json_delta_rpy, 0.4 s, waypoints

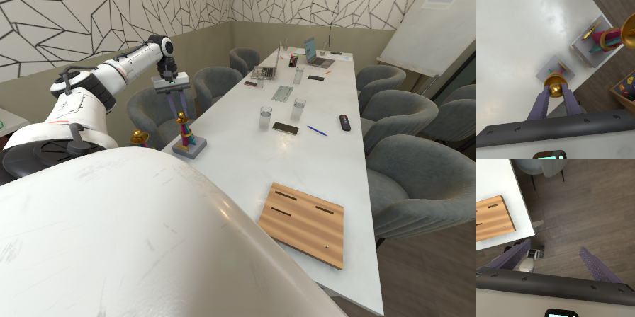R 465 -345 342, 0 0 -100, 0 -100 0, 128. L 353 706 208, 0 1 -100, -97 25 0, 32. Base. Head 48 47. Camera 123 59 596, 46 51 -73, 75 -67 0

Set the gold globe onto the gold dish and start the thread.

{"right": {"position": {"x": 0.3, "y": 0.4, "z": 0.0}}, "left": {"position": {"x": 1.7, "y": 0.3, "z": -2.1}, "rotation": {"roll": -0.3, "pitch": -0.2, "yaw": -30.0}, "grip": 0.20}}
